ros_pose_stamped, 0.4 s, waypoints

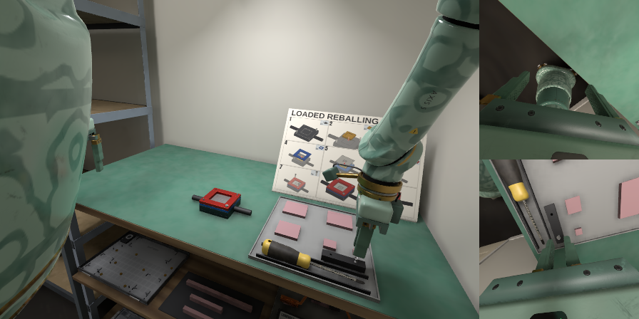R 172 -601 877, -1 1 -100, 84 -54 -1, 20. L 408 45 952, 0 0 -100, 0 -100 0, 110. Base. Camera -174 -303 1190, 93 -12 -35, -11 -99 5
right_pose: {position: {x: 0.1723, y: -0.6007, z: 0.8772}, orientation: {x: -0.877, y: -0.481, z: 0.001, w: 0.007}}
right_gripper: {position: 0.0198}
left_pose: {position: {x: 0.4082, y: 0.0450, z: 0.9518}, orientation: {x: -1.000, y: 0.000, z: 0.000, w: 0.000}}
left_gripper: {position: 0.1100}
base: {forward: 0.0000, left: 0.0000, turn_left: 0.000}

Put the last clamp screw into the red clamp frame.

right_pose: {position: {x: 0.1719, y: -0.6001, z: 0.8545}, orientation: {x: -0.877, y: -0.481, z: -0.002, w: 0.005}}
